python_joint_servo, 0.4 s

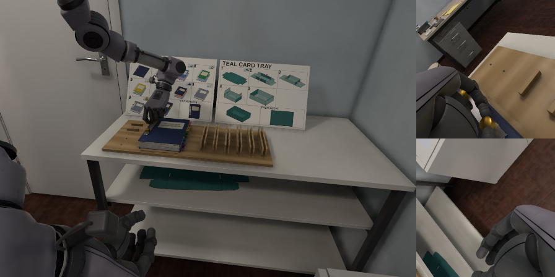R joints -39 19 122 49 -51 96, 274 -207 183, 37 90 -23, 26 -34 -91, 16, tips 15 31 124, 22 62 125, 5 62 125, -12 63 122, -31 63 109. L joints 15 26 51 48 -100 -147, 313 447 53, 1 0 -100, 61 79 0, 5, tips 18 -31 108, 22 -58 110, 5 -45 63, -12 -43 56, -28 -41 50. Torso joints 674. Base. Camera 297 -485 491, 23 85 -48, 97 -23 5
right.servo_j([-0.684, 0.334, 2.134, 0.847, -0.882, 1.667])
right.gripper.move(0.016)
right.move_thumb(0.015, 0.031, 0.124)
right.move_index(0.022, 0.062, 0.125)
right.move_middle(0.005, 0.062, 0.125)
right.move_ring(-0.012, 0.063, 0.122)
right.move_little(-0.031, 0.063, 0.109)
left.servo_j([0.254, 0.453, 0.891, 0.839, -1.740, -2.563])
left.gripper.move(0.005)
left.move_thumb(0.018, -0.031, 0.108)
left.move_index(0.022, -0.058, 0.110)
left.move_middle(0.005, -0.045, 0.063)
left.move_ring(-0.012, -0.043, 0.056)
left.move_little(-0.028, -0.041, 0.050)
torso.move(0.674)
base.move(0.000, 0.000, 0.000)

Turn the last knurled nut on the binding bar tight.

right.servo_j([-0.684, 0.337, 2.134, 0.849, -0.883, 1.667])
right.move_thumb(0.016, 0.031, 0.124)
right.move_index(0.022, 0.063, 0.125)
right.move_middle(0.005, 0.062, 0.126)
left.servo_j([0.298, 0.360, 0.851, 0.518, -1.823, -2.913])
left.gripper.move(0.000)
left.move_thumb(0.019, -0.050, 0.100)
left.move_index(0.021, -0.040, 0.098)
left.move_little(-0.028, -0.040, 0.051)
